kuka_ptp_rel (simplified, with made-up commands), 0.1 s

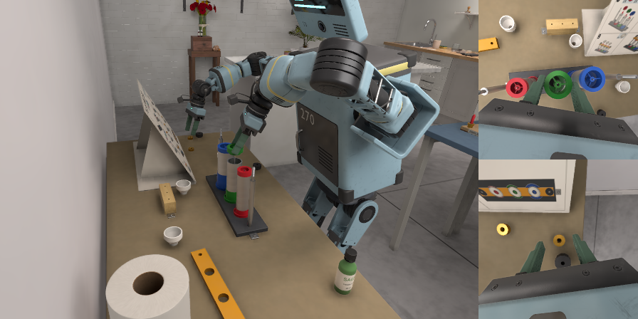R joints 101 85 -107 98 -92 55 -1, 427 -531 934, 29 7 -96, 23 -97 0, 55. L joints 134 23 -112 126 82 -64 88, 396 41 1098, 42 -12 -90, -29 -96 0, 50. Torso joints 498. Base. Camera 706 910 1513, -31 -84 -45, -94 33 4

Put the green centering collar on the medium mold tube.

L: PTP_REL {A1 -0.70, A2 -0.06, A3 -0.40, A4 0.21, A5 -1.00, A6 0.21, A7 0.86}
L: GRIP(44.6)
